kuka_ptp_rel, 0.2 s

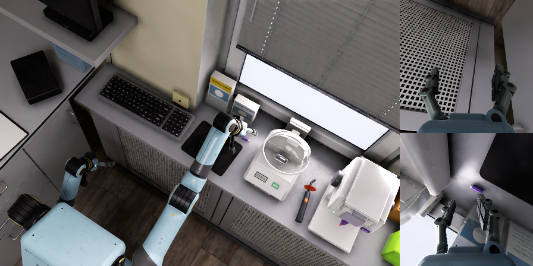R joints 117 -2 31 -21 -94 -24, 847 -302 888, 48 -35 -80, -19 86 -48, 48. L joints 25 0 144 0 -112 15, 497 242 577, 57 0 -82, -22 97 -15, 104. Torso joints 66. Camera 89 -415 2329, 40 18 -90, 52 -85 7

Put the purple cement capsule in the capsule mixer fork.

R: PTP_REL {A1 -1.50, A2 2.60, A3 4.37, A4 8.82, A5 -2.89, A6 6.01}
